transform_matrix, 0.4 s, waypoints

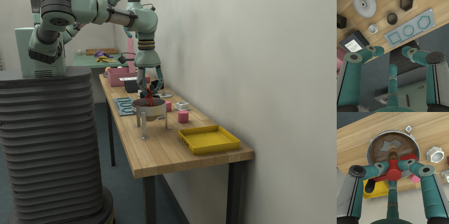R 399 -479 157, 0 0 -100, 75 66 0, 20, tips 0 -17 145, 16 9 146, -17 9 146. L 448 -52 338, 0 0 -100, 0 -100 0, 39, tips 0 28 146, 24 -14 147, -24 -14 147. Base. Camera 171 -1456 395, 28 91 -30, 95 -30 -2
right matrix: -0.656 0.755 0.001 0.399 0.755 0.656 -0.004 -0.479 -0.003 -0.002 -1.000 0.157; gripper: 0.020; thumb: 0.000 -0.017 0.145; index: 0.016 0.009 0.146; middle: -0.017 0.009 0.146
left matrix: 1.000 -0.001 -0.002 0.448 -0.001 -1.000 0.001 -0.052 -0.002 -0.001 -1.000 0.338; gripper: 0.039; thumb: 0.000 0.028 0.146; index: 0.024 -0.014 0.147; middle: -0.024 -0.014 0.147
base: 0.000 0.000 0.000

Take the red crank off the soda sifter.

right matrix: -0.662 0.749 0.000 0.400 0.749 0.662 0.006 -0.474 0.004 0.004 -1.000 0.199; gripper: 0.006; thumb: 0.000 -0.006 0.141; index: -0.001 0.002 0.137; middle: -0.001 0.002 0.138
left matrix: 1.000 0.000 -0.001 0.449 0.000 -1.000 0.000 -0.052 -0.001 0.000 -1.000 0.338; thumb: 0.000 0.028 0.147
